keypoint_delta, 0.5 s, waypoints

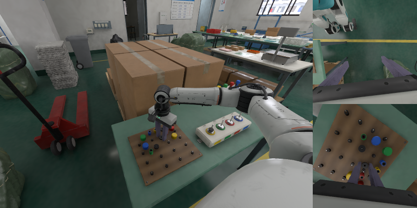R 26 514 414, 0 100 0, -76 0 64, 29. L -479 247 0, 0 100 0, -82 0 -58, 128. Base. Camera 528, 0 59 81, 100 0 0

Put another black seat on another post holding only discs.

R506470500489500507507500493 L499500499500500501500499501 B500500500
